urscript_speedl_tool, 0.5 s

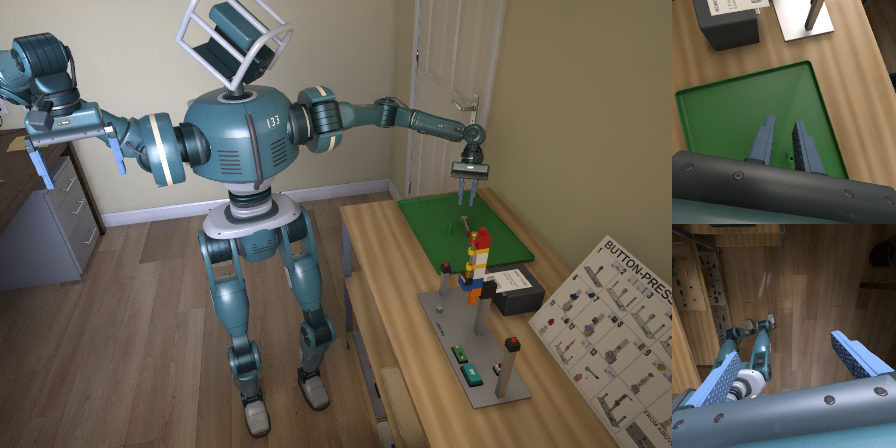R -470 369 740, 0 100 0, -92 0 -40, 110. L 378 751 1221, -14 86 -48, -95 1 30, 22. Base. Camera 916, -2 56 83, 100 4 0

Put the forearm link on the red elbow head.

speedl(in_tool([0.000, 0.000, 0.000, 0.00, 0.00, 0.00]), a=5) # right
rq_move(0) # right
speedl(in_tool([-0.235, -0.002, 0.028, 0.26, 0.29, -0.37]), a=5) # left
rq_move(203) # left
set_base([0.000, 0.000, 0.000])
